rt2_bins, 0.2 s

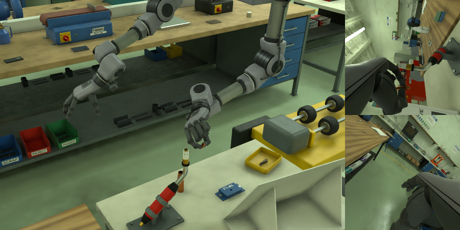R 704 -47 964, 14 -7 -99, 98 -15 15, 96, tips 15 -12 123, 26 105 124, 5 106 125, -16 106 122, -40 102 103. L 430 381 979, 0 78 -62, -87 -31 -39, 0, tips 14 -37 107, 21 -53 109, 5 -45 62, -12 -43 55, -28 -40 51. Camera 1009 1249 1685, -41 -77 -49, -88 47 0

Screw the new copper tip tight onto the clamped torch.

0 128 128 128 128 128 128 0 128 128 128 128 128 128 128 128 128 128 128 128 128 128 128 149 136 162 179 128 134 255 128 128 128 128 128 128 128 128 128 128 128 128 128 128 128
